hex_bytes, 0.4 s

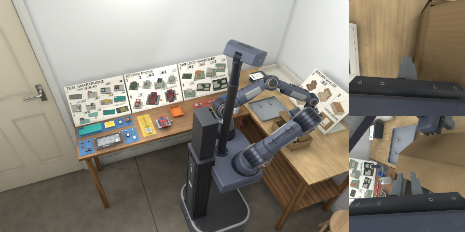R 738 1191 1204, -3 68 73, 51 64 -58, 16. L 902 1354 1266, 6 98 -17, -94 0 -34, 0. Base. Camera 1423, -1 70 71, 100 1 0

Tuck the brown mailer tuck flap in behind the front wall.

72390A9367E8821824DB68048548087F47FE831FFF800800800
